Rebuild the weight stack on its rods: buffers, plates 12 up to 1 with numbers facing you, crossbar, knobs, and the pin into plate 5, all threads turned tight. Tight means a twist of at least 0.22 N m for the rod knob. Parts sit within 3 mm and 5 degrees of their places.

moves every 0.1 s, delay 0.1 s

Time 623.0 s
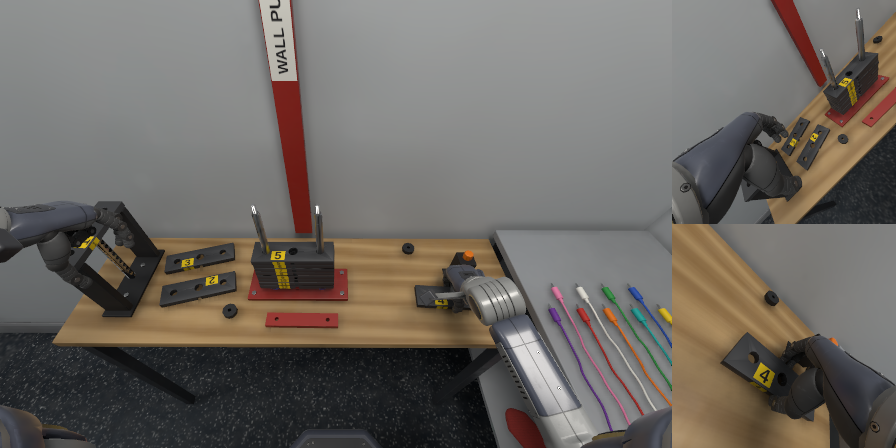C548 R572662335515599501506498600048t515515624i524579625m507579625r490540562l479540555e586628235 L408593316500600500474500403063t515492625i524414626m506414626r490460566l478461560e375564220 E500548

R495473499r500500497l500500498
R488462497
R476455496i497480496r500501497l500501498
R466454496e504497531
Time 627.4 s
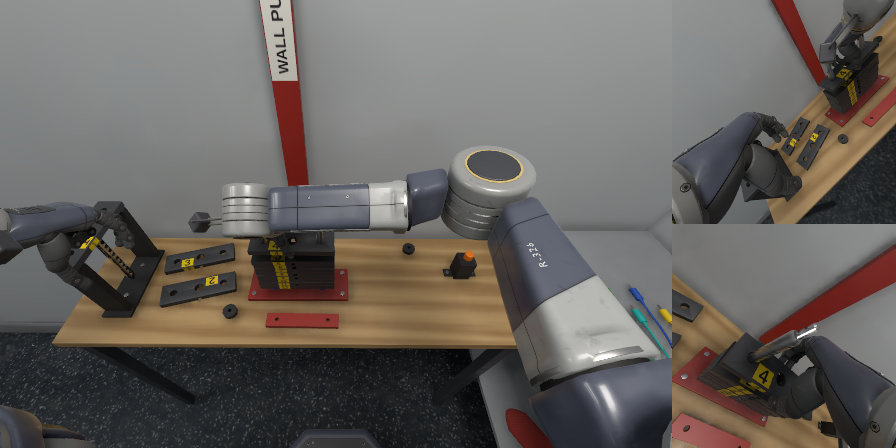C548 R476620345517599502502498600048t515515625i525578625m507579626r490543556l478542551e546561316 L408594315500600500474500403063t515492625i524414626m506414626r490460566l478461560e376564219 E500548

R501509499t505540487i497481496m498480494
R501501499
hold
R501498499
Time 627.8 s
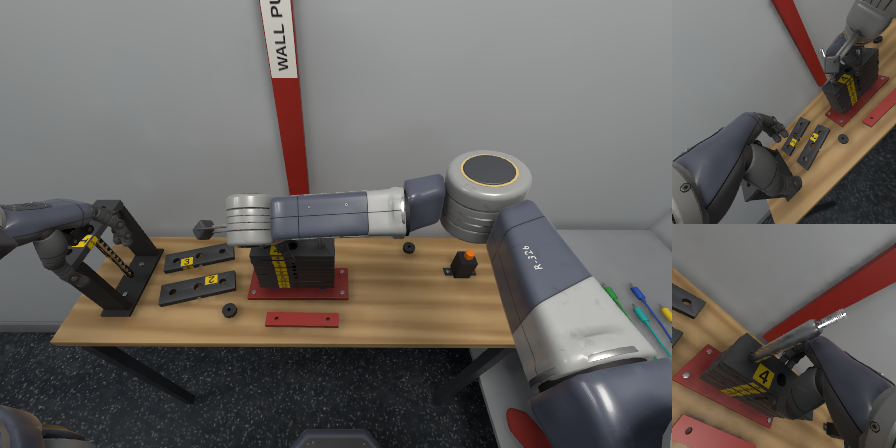C548 R476624346516599502501498600048t515515624i523579625m506579626r490543556l478542551e546562316 L408592315500600500474500403063t515492625i524414626m506414626r490460566l478461560e375563220 E500548

hold
R501500499t503530493i499485498m500485496 Lt500503500i500498500m500498500
Rt501511499i500495500m500495499
Rt500499500i500501500m500501500 Lt500502500
Rt500498500i500502500m500502500
Rt500498500i500503500m500503500
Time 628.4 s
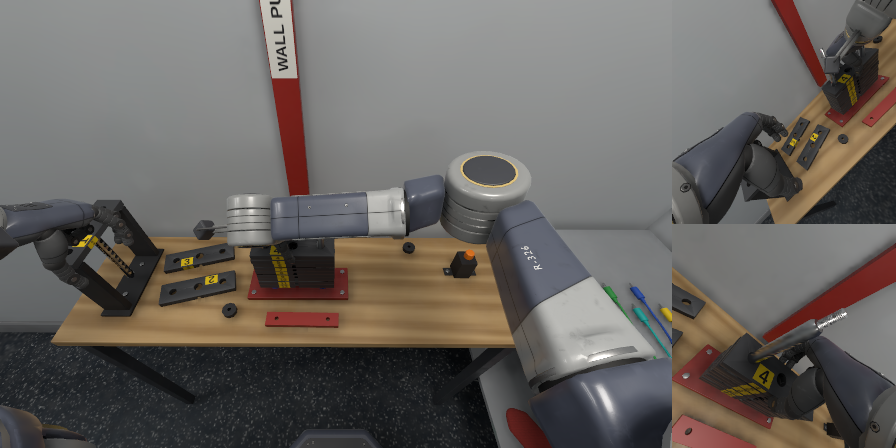C548 R476624346516599502501498600053t514512625i524580625m506581626r490543556l478542551e546562316 L408592315500600500474500403067t515495625i524412626m506412626r490460566l478461560e375563220 E500548

Rt500497500i500504500m500504500
Rt501492499i500507500m500507500r500498504l501498502
Rt501495500i500504500m500503500r500499503l501497503
Rt500498500i500501500r500498506l500498505
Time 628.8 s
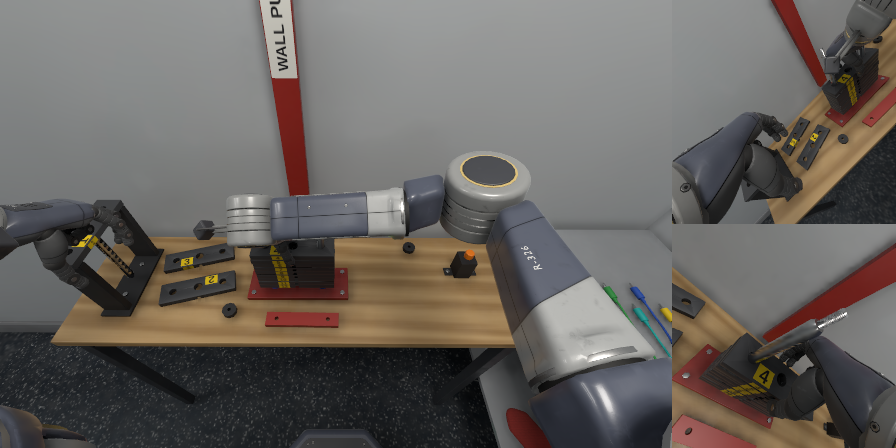C548 R476624346516599502502498600064t515507624i524586626m507586626r490542558l478540552e546562316 L408592315500600500474500403067t515495625i524412626m506412626r490460566l478461560e375563220 E500548

Rt500501500r500500504
R501498499t500502500r500500504l500500502 L501500500
R500490498r500500502l501500502 L501506505500499501500
R498481496r500500502 L501515512500496501500
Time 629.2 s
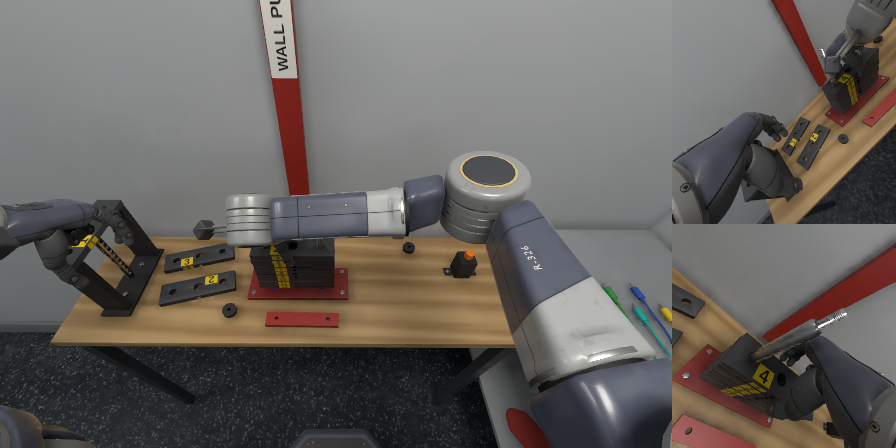C548 R476623346517599502502498600064t515507624i524586626m507586626r490541563l478539557e546562316 L408593316499600500474500403067t515495625i524412626m506412626r490460566l478461560e375563220 E500548

R498477485500499500500r500500502l501500502 L500526522500493502500
R500478472500498501500e501489500 L499534529501491503500
R506480462500498502500r500499501l500500501e505489500 L500538532501491503500
R513482456499498502500e509490500 L501538532501490504500
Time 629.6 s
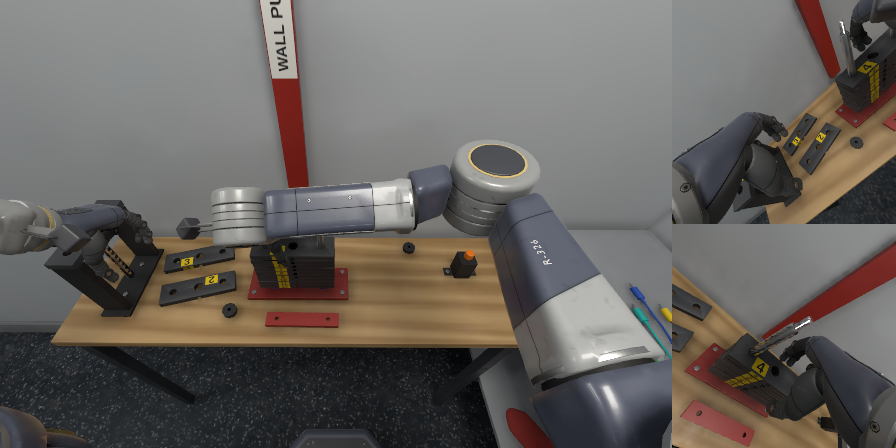C548 R475614337515599503500497600063t515508624i524586626m507586626r490541565l479539559e546559316 L408606327497600500485500401067t515495625i524412626m506412626r490460566l478461560e374565228 E500548

R523484456499497502500r500499501e517491500 L501539533501490504500
R532484461499496502500e528481499 L500539533501490504500
R541486470499496502500e538483497 L500539533501489504500
R547488477499496501500e545496495 L500539534501489503500
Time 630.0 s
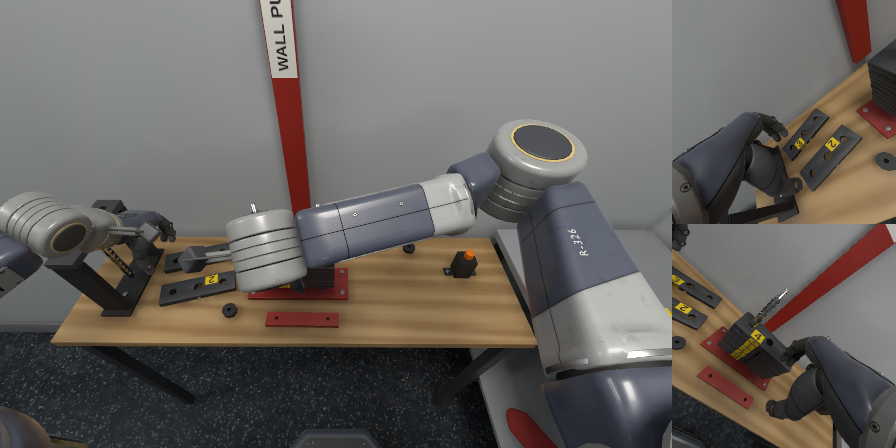C548 R489606318511599503494498600063t515508624i524586626m507586626r490540566l478539559e559551316 L407626343491600499502500400067t515495625i524412626m506412626r490460566l478461560e373573249 E500548

R550489485499497501500e552500491 L500540534501490503500
R552491491499497502500e561502484 L500540533501490504500
R553492495499497502500e568504476 L500538532502490504500
R553493498499497501500e568506467 L500535530502491504500
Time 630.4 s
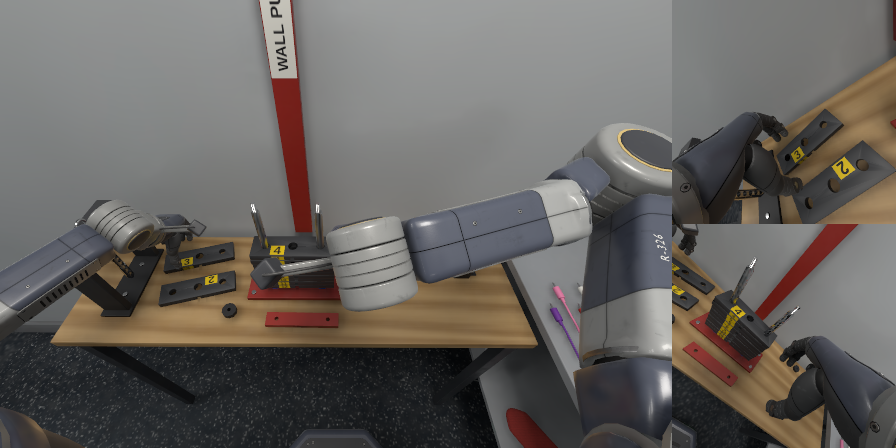C548 R511602314508600503489498599063t515508624i524586626m507586626r490540566l478539559e585552308 L407644358486599499517501401067t515495625i524412626m506412626r490460566l478461560e379583264 E500548

R553493499499497501500e568506455 L500527523501493503500
R553493499499498502500 L500518515501495502500
R553493499499498502500 L499508507501497501500
R552493500499497501500e552520427
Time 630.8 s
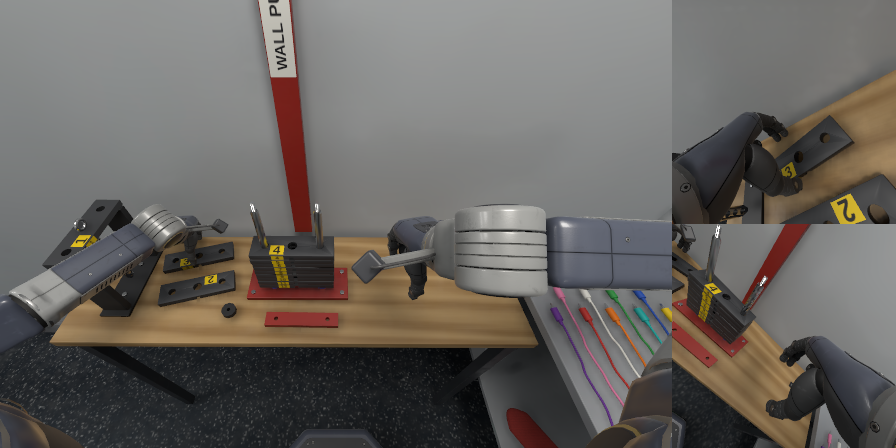C548 R533599313505600501485499599063t515508624i524586626m507586626r490540566l478539559e613557284 L406652366484599498525502403067t515495625i524412626m506412626r490460566l478461560e384588272 E500548

R552494500500497501500
R553494501500498501500
R553493501500498501500
R553493501499497501500e507523435
